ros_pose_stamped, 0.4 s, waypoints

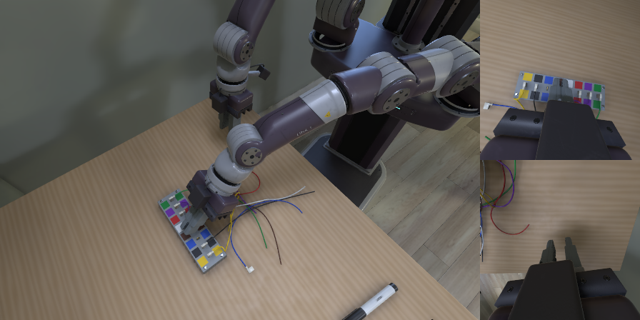R 492 -209 871, 13 0 -99, -5 -100 0, 22. L 734 -98 848, 67 -13 -73, -19 -98 0, 4. Camera 812 126 1423, -40 -37 -84, -67 74 -1
right_pose: {position: {x: 0.4921, y: -0.2088, z: 0.8712}, orientation: {x: 0.998, y: -0.027, z: 0.065, w: 0.000}}
right_gripper: {position: 0.0219}
left_pose: {position: {x: 0.7345, y: -0.0979, z: 0.8477}, orientation: {x: 0.926, y: -0.090, z: 0.364, w: 0.035}}
left_gripper: {position: 0.0040}

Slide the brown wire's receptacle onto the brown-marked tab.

right_pose: {position: {x: 0.4928, y: -0.2089, z: 0.8708}, orientation: {x: 0.998, y: -0.027, z: 0.064, w: 0.000}}
left_pose: {position: {x: 0.7334, y: -0.0965, z: 0.8366}, orientation: {x: 0.930, y: -0.090, z: 0.356, w: 0.035}}
left_gripper: {position: 0.0000}
